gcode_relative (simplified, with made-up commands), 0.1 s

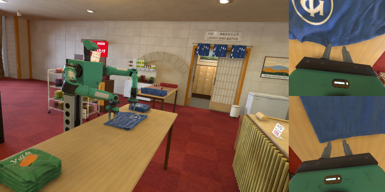R 531 -215 66, -1 0 -100, 100 -1 -1, 38. L 534 222 67, 0 0 -100, -100 1 0, 37. Base. Camera 1246 -1415 593, -33 92 -20, 93 35 10

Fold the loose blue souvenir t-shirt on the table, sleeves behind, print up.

T1 G91 G1 X-0.4 Y2.0 Z-8.2
T2 G91 G1 X-0.9 Y1.5 Z-8.4
